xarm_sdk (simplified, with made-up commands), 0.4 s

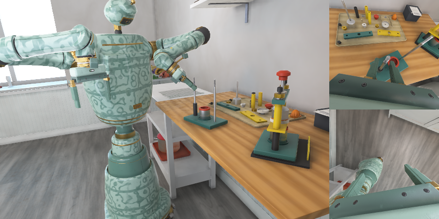R 326 -335 1080, 1 0 -100, 0 -100 0, 110. L 421 148 1046, 57 43 -70, 61 -79 1, 30. Base. Camera 1019 -691 1241, -67 69 -28, 73 68 -7
right.set_servo_cartesian([326.3, -334.9, 1080.1, -179.8, -0.5, 0.0])
right.set_gripper_position(850)
left.set_servo_cartesian([420.6, 148.0, 1046.4, 179.2, -45.3, 38.2])
left.set_gripper_position(229)
base.move(0.0, 0.0, 0.0)

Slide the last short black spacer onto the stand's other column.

right.set_servo_cartesian([326.4, -334.9, 1080.3, -179.8, -0.5, 0.0])
left.set_servo_cartesian([423.6, 159.0, 1138.6, 179.3, -45.3, 39.6])
base.move(0.1, -0.1, 0.0)
